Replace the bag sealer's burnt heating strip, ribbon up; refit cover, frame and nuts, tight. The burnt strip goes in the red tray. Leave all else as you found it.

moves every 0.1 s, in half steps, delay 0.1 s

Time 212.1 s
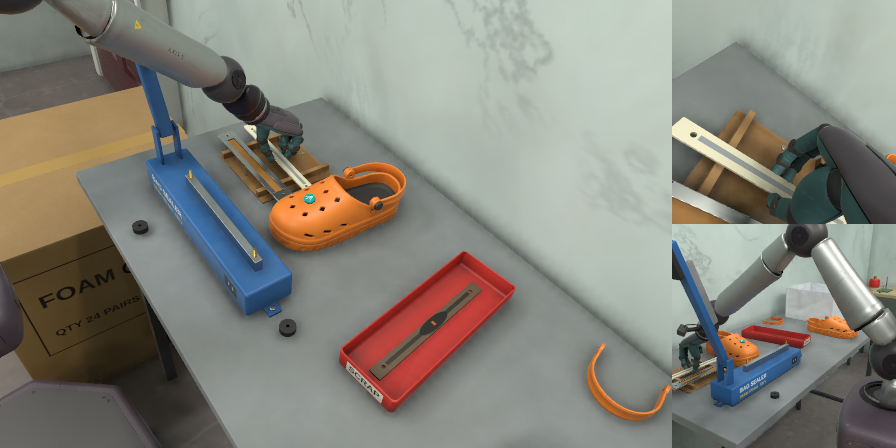C544 R485661460502600502583498555017t515529624i524560626m506561625r491540563l479539557e414555392

Rr499500497l500500498
hold
Ri498489496r500501497l500501498
hold
Rl501499502
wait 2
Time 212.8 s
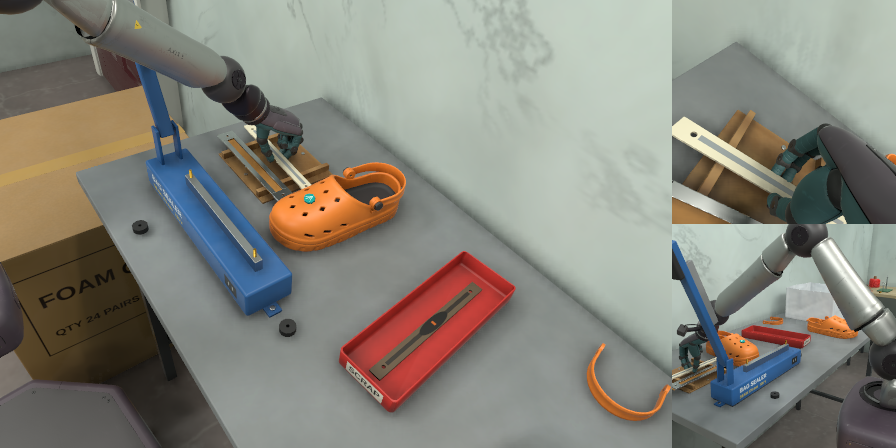C544 R485661460502600502583498555017t515529624i524560626m507561625r490541558l479540552e414555392

Rl501499502
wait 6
R500480498
R500458498
R500426498
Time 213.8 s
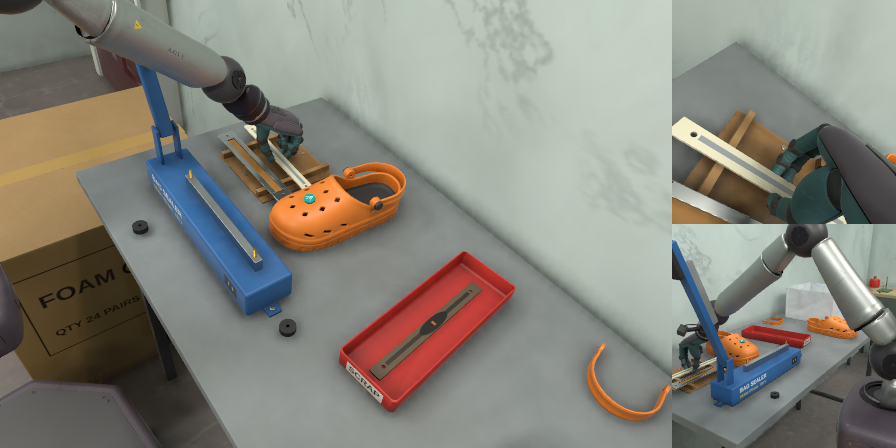C544 R485661460501600502583498555017t515529624i524560626m507561625r491541558l480538556e414555392

R499406496
R495394483
R490398464
R479424430500498500500
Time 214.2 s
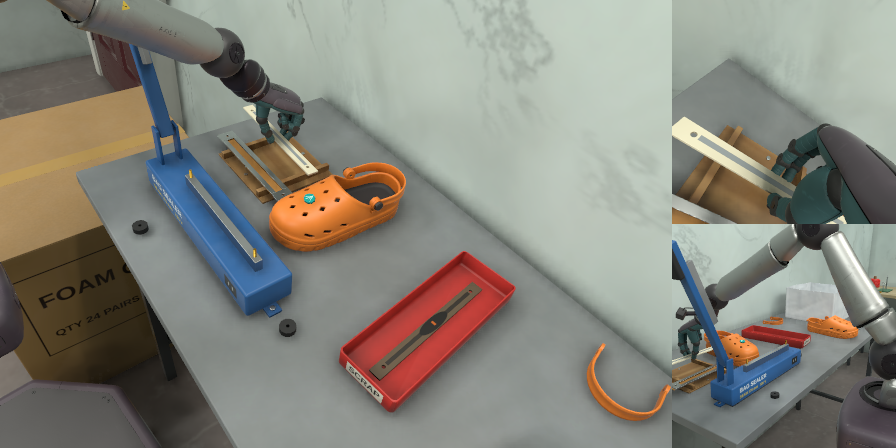C544 R485647459502600502583498555017t515529624i524560626m507561625r491541558l480538556e411549385

R470452400500496500500
R463478378
R461490370500496500500
R461496368
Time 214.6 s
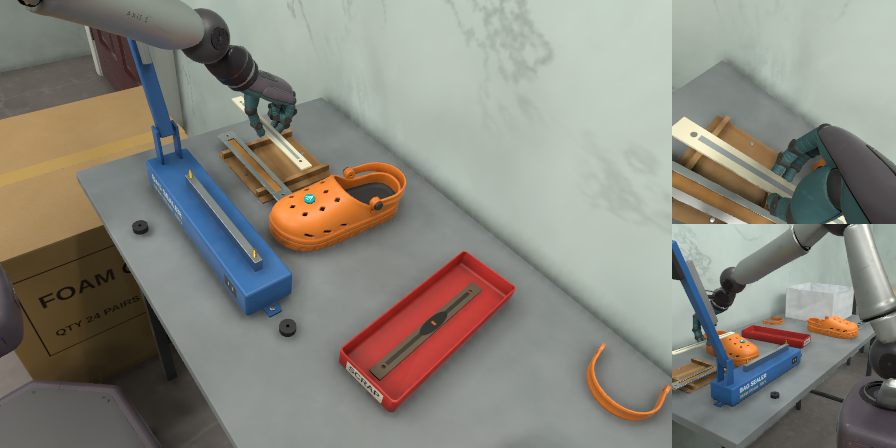C544 R481637445502600502582497557017t515529624i524560626m507561625r491541558l480538556e404541372

R461496368500496502500
R459496368500496502500
R461496368
R461498370498496502500
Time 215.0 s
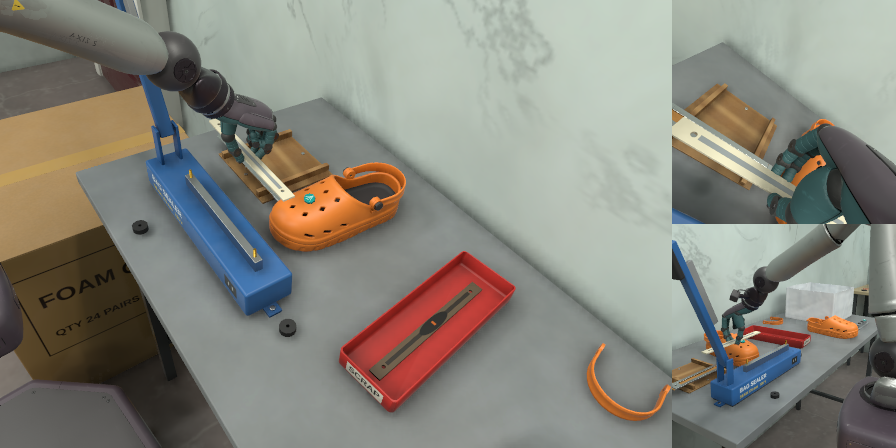C544 R475636426502600502581497558017t515529624i524560626m507561625r491541558l480538556e396536357

R463500378495496503500
R471514404498496502500
R482526438500498498500
R491526468
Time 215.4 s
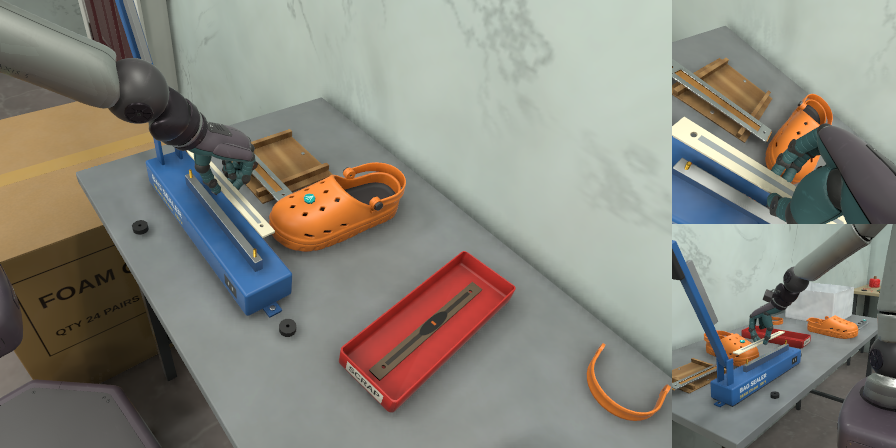C544 R468636402501600501580499560017t515529624i524560626m507561625r491541558l480538556e385534349

hold
hold
hold
hold
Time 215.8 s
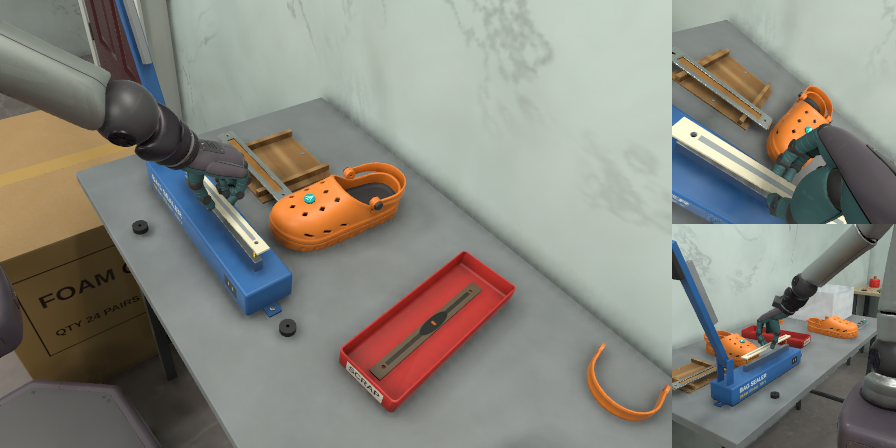C544 R467640399502600502580498560017t515529624i524560626m507561625r491541558l480538556e384534348

hold
hold
R500500500
hold
hold
R498500500
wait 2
R498502500500504502500
R500504500497506504500
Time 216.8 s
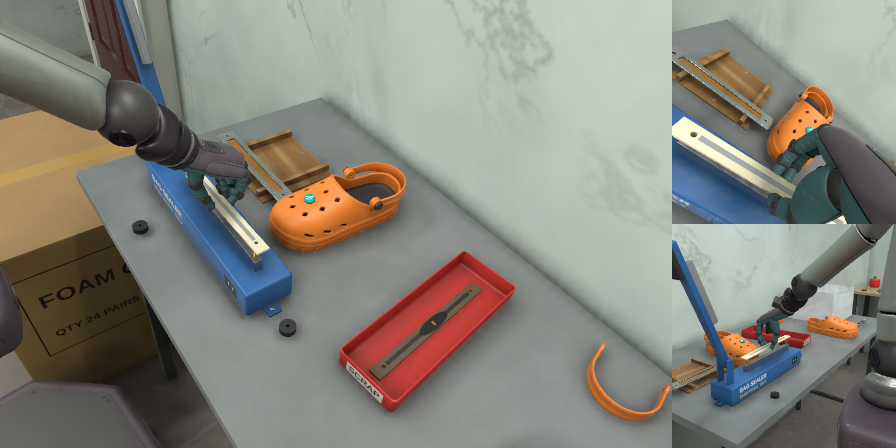C544 R467640399502600502580498560017t515529624i524560626m507561625r491541558l480538556e385534348

R500506500498506502500
R500506498500502498500
R498508498
R498510498
